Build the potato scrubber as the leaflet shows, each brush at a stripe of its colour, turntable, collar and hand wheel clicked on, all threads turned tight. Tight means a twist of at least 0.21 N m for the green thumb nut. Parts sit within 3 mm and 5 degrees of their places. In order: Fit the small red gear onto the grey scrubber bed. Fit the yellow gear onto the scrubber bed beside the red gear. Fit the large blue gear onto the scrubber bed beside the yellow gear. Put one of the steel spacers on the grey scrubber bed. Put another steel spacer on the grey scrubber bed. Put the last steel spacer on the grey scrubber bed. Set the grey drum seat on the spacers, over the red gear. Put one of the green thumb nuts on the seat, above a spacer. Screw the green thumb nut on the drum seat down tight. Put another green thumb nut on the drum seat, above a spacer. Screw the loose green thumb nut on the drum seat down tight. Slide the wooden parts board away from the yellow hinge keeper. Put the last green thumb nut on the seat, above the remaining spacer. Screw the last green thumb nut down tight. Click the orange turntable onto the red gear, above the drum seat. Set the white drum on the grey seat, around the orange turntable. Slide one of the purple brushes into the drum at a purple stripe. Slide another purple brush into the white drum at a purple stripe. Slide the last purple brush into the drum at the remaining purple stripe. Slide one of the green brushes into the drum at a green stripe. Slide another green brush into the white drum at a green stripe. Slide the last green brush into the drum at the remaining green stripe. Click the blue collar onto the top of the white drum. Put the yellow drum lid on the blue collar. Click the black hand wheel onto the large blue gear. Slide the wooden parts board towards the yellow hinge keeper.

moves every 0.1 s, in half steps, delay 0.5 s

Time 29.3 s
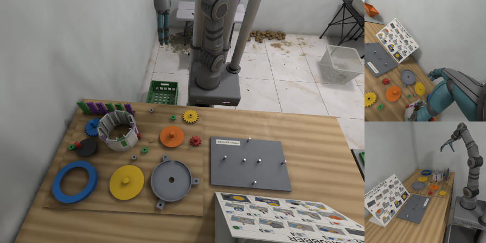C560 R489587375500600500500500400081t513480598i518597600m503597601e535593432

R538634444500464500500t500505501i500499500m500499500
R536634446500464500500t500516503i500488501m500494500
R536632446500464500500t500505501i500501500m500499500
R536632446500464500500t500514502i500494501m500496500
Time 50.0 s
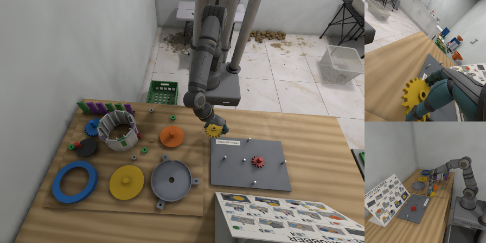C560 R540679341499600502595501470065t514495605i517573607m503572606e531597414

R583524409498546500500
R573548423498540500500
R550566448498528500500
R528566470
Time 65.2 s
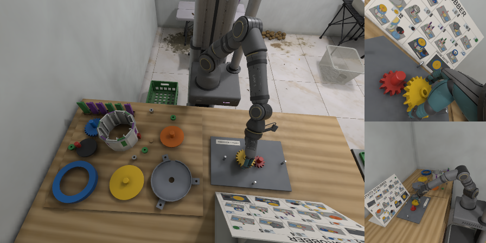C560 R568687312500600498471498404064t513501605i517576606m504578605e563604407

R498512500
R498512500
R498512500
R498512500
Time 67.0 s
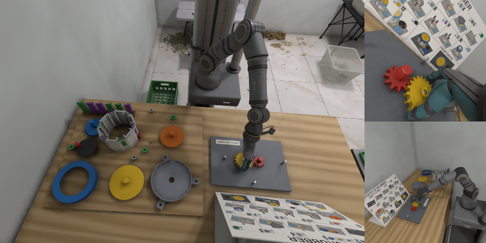C560 R568693312500600499470499405079t513495604i518586605m503587605e565606405

hold
Rt500501500
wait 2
R490474496
R484454494500502498500
R484452494
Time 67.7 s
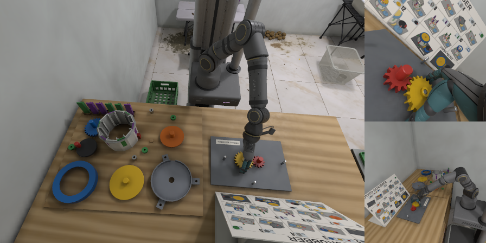C560 R568693312499600498470498405081t513485601i517593602m503594603e565606405

hold
R496486500500500500500
hold
R498498500
hold
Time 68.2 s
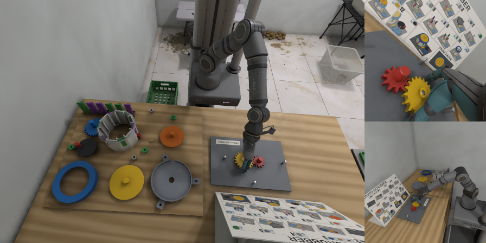C560 R567690311500600498470498405081t513486601i517593602m503594603e564605405

R492496498500502500500t500501501i500496502m500497501
R456482496500506498500t500507503i500491503m500491502
R416464497500512498500t500511504i500487503m500488502
R378452501498518496500t500511503m500489502
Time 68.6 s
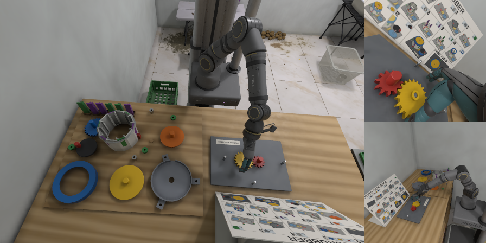C560 R566686311500600498470498405081t513486601i517593602m503594603e562604407

R360450507498522494500t500508501i500491500m500490500
R352452513498524494500i500489500m500488500
R348456517498526494500t500504500i500489500m500488500
R346458519498526494500t500509500i500490500m500488500
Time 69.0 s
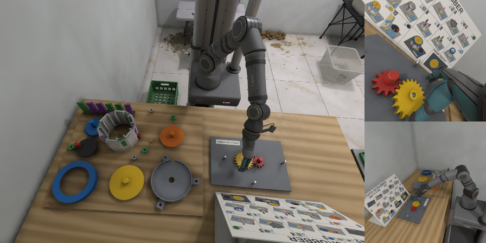C560 R564685311500600498468498405081t513488602i517588604m503589604e562603407

R346460523498526494500t500512500i500495500m500495500
R348462525498526494500t500512500i500496500m500496500
R348464529498526496500t500505500i500495500m500497500
R348466531496526496500t501524496i500482496m500489498
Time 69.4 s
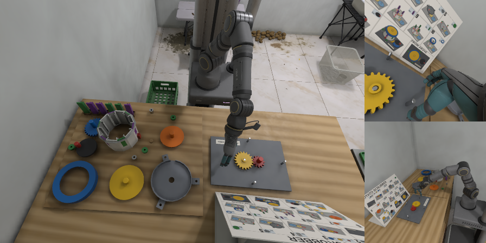C560 R543678312503600497458498409064t513498604i517574605m503575605e553600409

R348468533496526496500t500502500i501500500m500499500
R348468533496526496500i500504500
R348468535496526496500
R348470535496526496500
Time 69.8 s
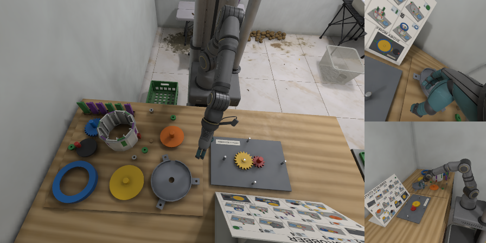C560 R517671315506600495444499417043t513511605i517566605m504566605e544597412

R348472537496526494500
R348474539496526494500
R350476541496528496500
R350476543496528496500
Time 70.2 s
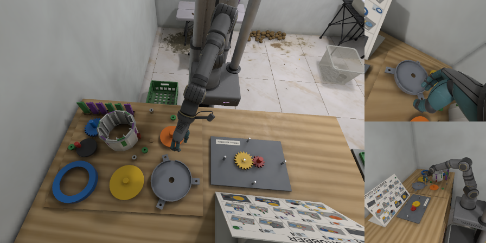C560 R495666320507599492434499425037t513514604i518564605m503565605e539596413

R350478545496528496500
R350480545494528496500
R350482547494528498500
R350484549494528498500
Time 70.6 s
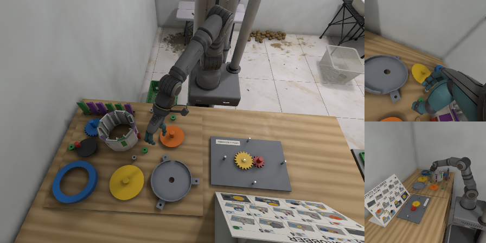C560 R475663325509599489425500434040t513513605i517565605m503565605e535597411

R352488551494526498500
R352492553494528498500
R352496555494528498500
R354502557494528498500
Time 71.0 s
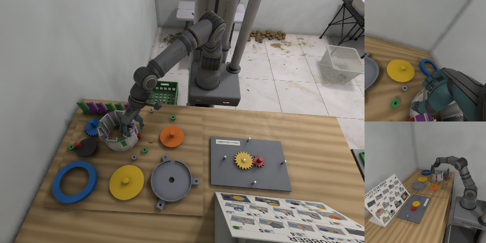C560 R452659332510598486416500446040t513513605i517565605m503565605e528600406

R356510561494528498500
R363526565492526498500
R373544567494526498500
R398572561494522500500
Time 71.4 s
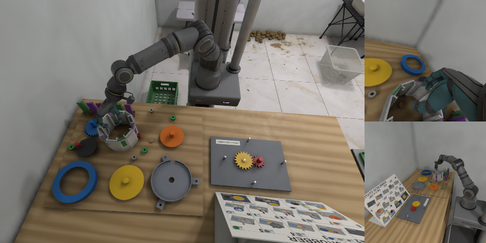C560 R429657340509598481409500458040t513513605i517565605m503565605e517606401

R426594553496518500500
R458598536
R480586522
R494558510
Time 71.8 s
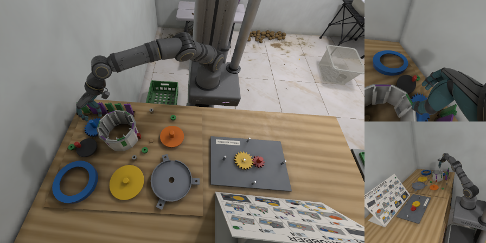C560 R405660350507597477404501473040t513513605i517565605m503565605e498620400

hold
hold
hold
R500500498
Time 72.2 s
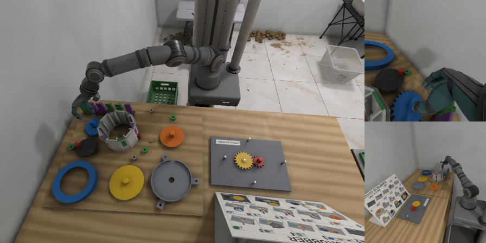C560 R396672357506597475402501481040t513513605i517565605m503565605e493626402

hold
hold
R502516498e502504492
R502530498e502508490
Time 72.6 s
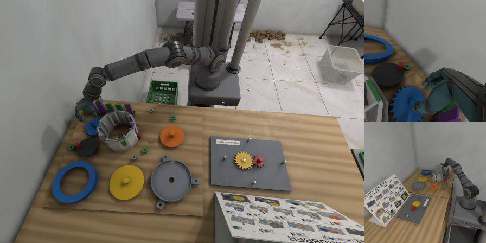C560 R395678357505597474402500481040t513513605i517565605m503565605e492626402

R502542498
R502542498
R500532500
hold
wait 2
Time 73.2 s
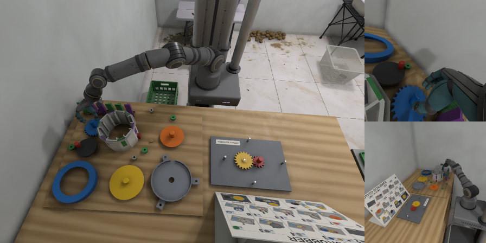C560 R395680357505597474402500481040t513513605i517565605m503565605e492627401

hold
hold
hold
R502498500
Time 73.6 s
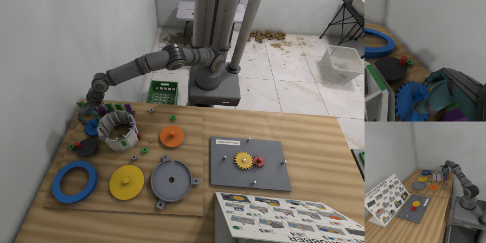C560 R395685357505597474402500481040t513513605i517565605m503565605e492628400

R504498498
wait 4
Rt500506500i500495500m500495500
hold
R500500500m500495500
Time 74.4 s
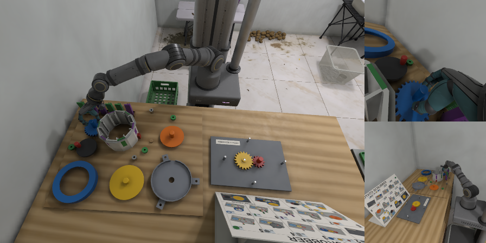C560 R396685357505597475402500481040t513513605i517565605m503565605e492628400

Rt500505500i500496500m500495500
Rt500504500i500496500m500495500
Rt500504500m500495500
Rt500505500i500496500m500495500
Rt500505500i500496500m500495500
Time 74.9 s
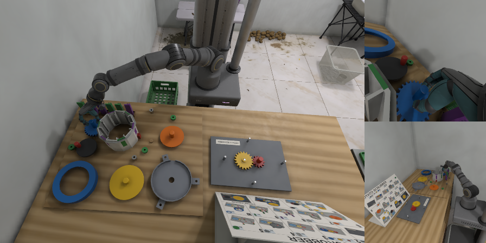C560 R396685357505597475402500481032t513517605i517561605m504561605e492628400

Rt499505500i500496500m500495500
Rt499505500i500496500m500495500
Rt499500500i500501500m500495500
Rt500504499i500499500m500499500
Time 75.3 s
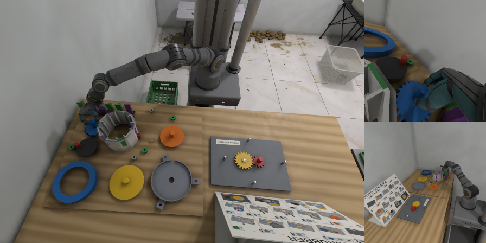C560 R396685357505597475402500481023t513521605i517557605m504556605e492628400

Rt501509497i500495498m500498498
Rt501512496i500494498
Rt501509497
Rt501509498m500497499
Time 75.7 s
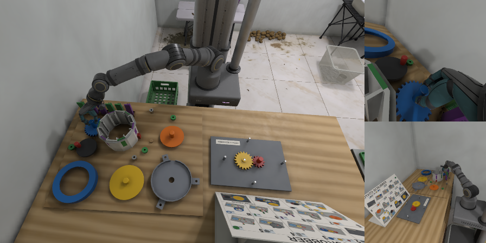C560 R396685357505597475402500481015t513525605i517554605m503551606e492628400

Rt501509498i500494499
hold
Rt501510497
Ri499493498
hold
Rt501510497
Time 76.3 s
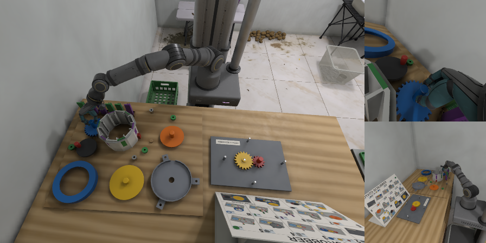C560 R396686357505597475402500481013t513527604i518554605m503551605e492628400

hold
Rt501511497i500492498
hold
Rt501511496
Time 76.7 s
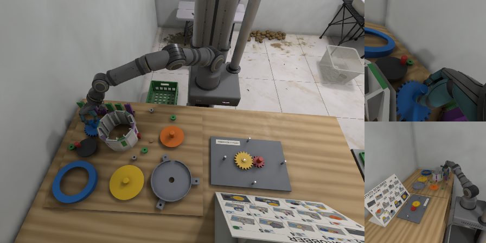C560 R396685357505597475402500481013t513527604i518554605m503550605e492628400

Rt501512496
R500484500i499492497m500497498
R500458500i499491497
R498422500t501512496
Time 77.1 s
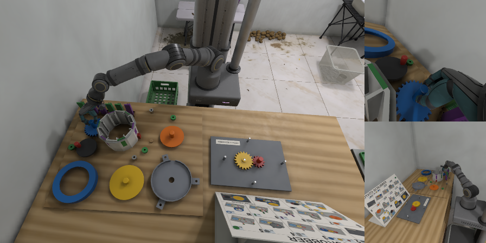C560 R396685357505597475402500481013t513527604i518554605m503550605e492628400

R496388500498502500500m501497499
R504368498498506498500
R520358494498512494500
R550364486498518492500
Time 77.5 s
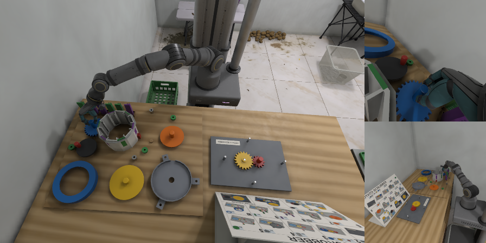C560 R396684357505597475402500481012t513527604i517554605m503550605e492628400

R580378477498522490500
R606400469498524488500
R626420465496524488500
R636440461496524488500
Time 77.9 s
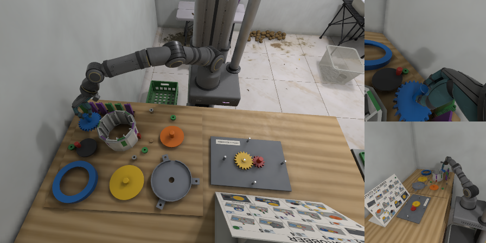C560 R395669357505596474402501482013t513527604i517554605m504550605e493626401

R642452461498522490500
R646464459498518490500
R648470459500514492500e610450513
R650476459500512492500
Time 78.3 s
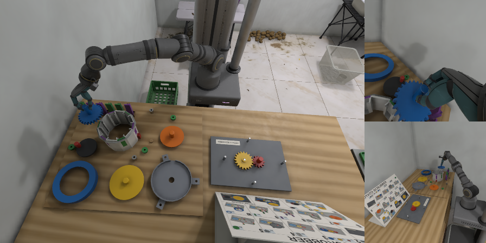C560 R407651353507596472400505493013t513527604i517554605m504550605e500619400

R650482459
R650486457500506496500
R650490457
R650494457500500500500
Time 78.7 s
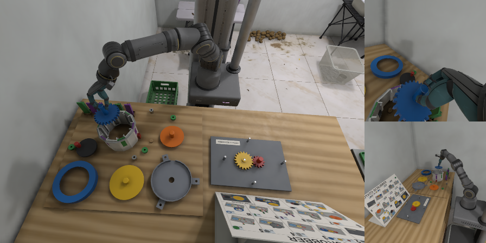C560 R428643347508595469401510505013t513527604i517554605m504550605e517607399

R650498457502498502500
R650502457502494502500
R652504457502492504500
R652508457502490504500
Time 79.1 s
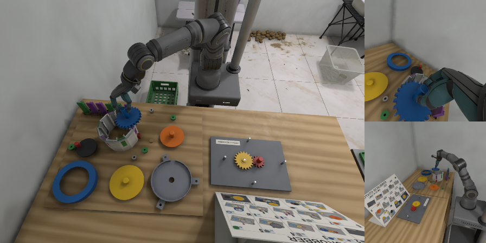C560 R454640340509594468401513509013t513527604i517554605m504550605e535600406

R652510457502488506500
R650514457502486506500
R650518457502486506500e532502508
R648524459502484506500e542506498
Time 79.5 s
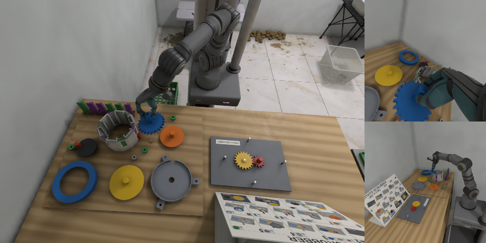C560 R474640334509595469401512508013t513527604i517554605m504550605e541597412

R648528459504484508500e550510490
R646534459504484508500e554514484
R644542461504484508500e560518478
R638554461502486506500
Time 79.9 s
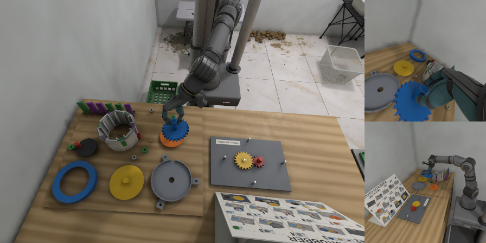C560 R497642328507595470400508502013t513527604i517554605m504550605e544595418

R634568463502486506500
R618584467502488506500
R600600473502490504500
R572602479
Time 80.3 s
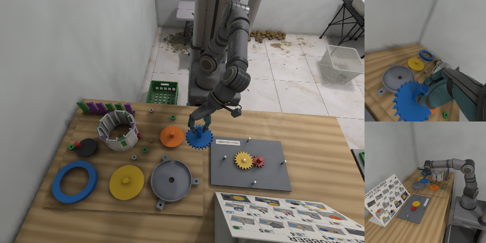C560 R519646322505596472400504494013t513527604i517554605m504550605e551596417

R544594488
R520572494
hold
hold
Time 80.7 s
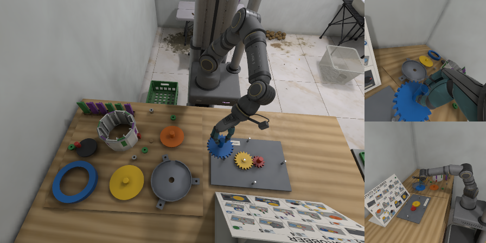C560 R539657316504596474401500487013t513527604i517554605m504550605e561600413

hold
R498500500
hold
hold
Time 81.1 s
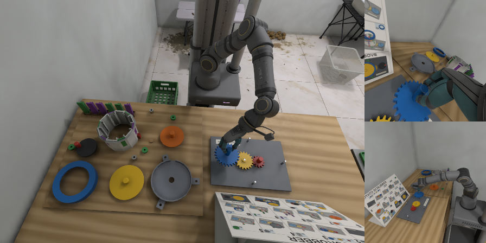C560 R547671314504597474401500485013t513527604i517554605m504550605e569606408

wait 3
R496498500
hold
hold
R498502500500498502500
R498506502500498504500
R498510502500496506500
R498512502
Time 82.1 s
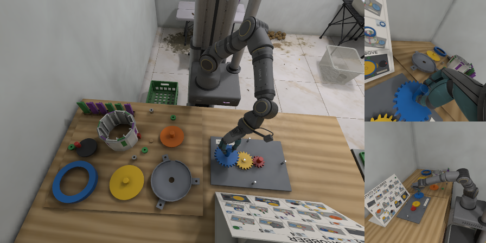C560 R547672314504597474401500485013t513527604i517554605m504550605e569606408

R496512500
R496514500
R498514500
R498516500
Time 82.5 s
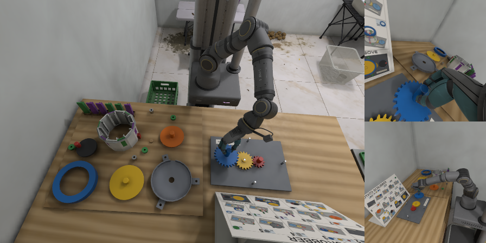C560 R547673314503597474401499485013t513527604i517554605m504550605e569606408

R498516500
R498516500
R498514500
R498514500
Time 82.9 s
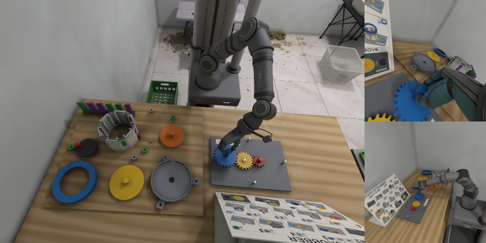C560 R546675314502597474401497484013t513527604i517554605m504550605e570607408

R498514500
R498514500
R498514500
R498514500
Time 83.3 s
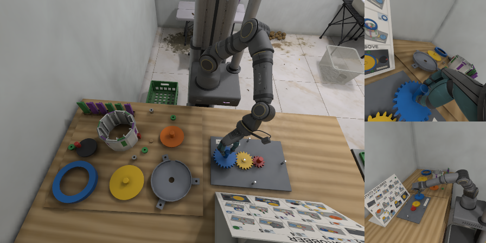C560 R546677314502597474401497484013t513527604i517554605m504550605e571607407

R498516500
R498516500
R498516500t502512496i500490496m500498499
R498514500
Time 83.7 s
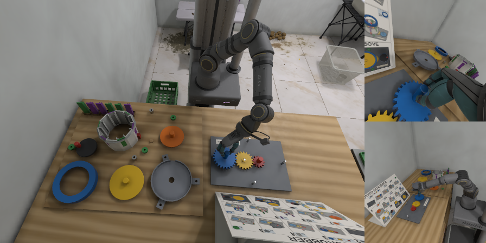C560 R546680314502597474401497484013t513527604i517554605m504550605e571608407

R498512500
hold
hold
hold
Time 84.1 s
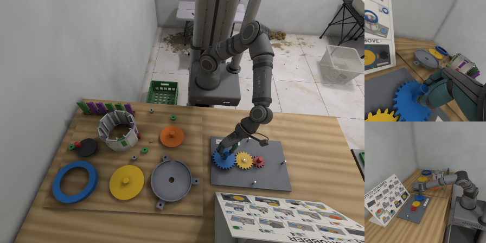C560 R546682314502597474401497484013t513527604i517554605m504550605e572609406

hold
Rt501509497i500493498m500499500
Rt500503499i500498499
Rt500499500i500501500m500501500
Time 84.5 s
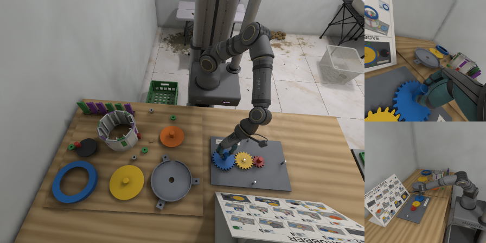C560 R546684314502597474401497484013t513527604i518554605m504550605e573610406

Rt500499500i500501500m500501500
Rt500498500i500502500m500502500
Rt500498500i500502500m500503500
Rt500494500i500506500m500508500
Rt500489500i500511500m500513500
Ri500509500
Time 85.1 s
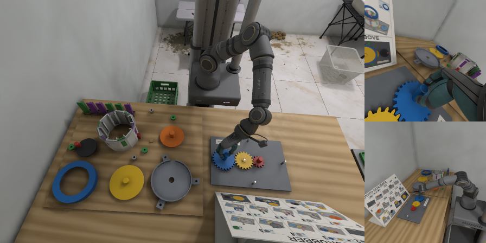C560 R546684314502597474401497484015t513525604i518555605m503551605e573610406

Ri500505500
Rm500503500
hold
hold
hold
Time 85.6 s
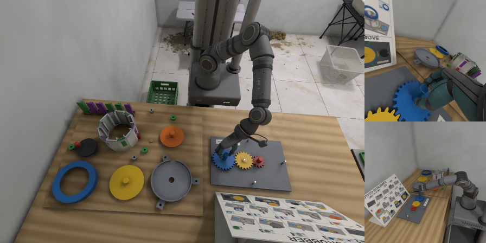C560 R546684314502597474401497484031t513518604i518563605m503561605e573610406

R498478500
R498458500
R498440498
R498438500
R498452500
hold
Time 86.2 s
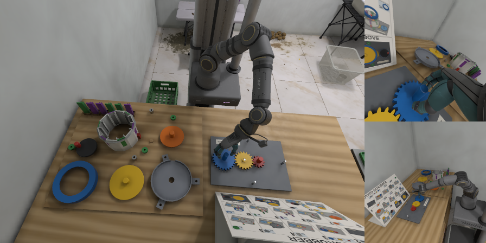C560 R546684314502597474401497484040t513513604i518566605m503565605e573610406

hold
hold
hold
hold
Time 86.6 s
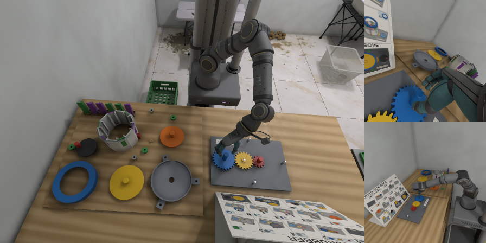C560 R546677314502597474401497484040t513513604i518566605m503565605e571607407

Rt500497500i499503501m500497499
Rt500490501i498511502m500483490
Rt500482500i496518500m501473473
Rt500479499i496519498m502476464
Rt500484498m502486471
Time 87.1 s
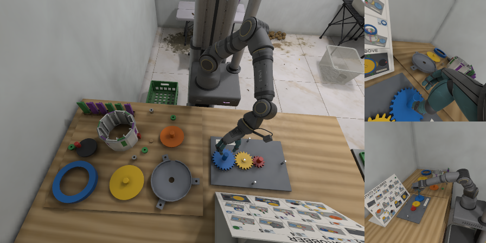C560 R546673314502597474401497484040t513513604i518566605m503565605e570606408

Ri498506498m501496482
hold
Rm500500496
Rm500500498
hold
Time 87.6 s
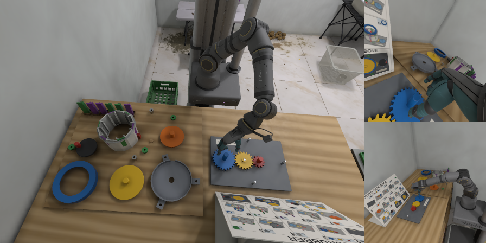C560 R546674314502597474401497484051t513498605i515583606m504540581e570606408

R492498498t500507501i500492501
R472492498500504500500t500513501i500486501
R444484498502506500500t500515501i500484501
R410476509502510498500t500513500i500486500
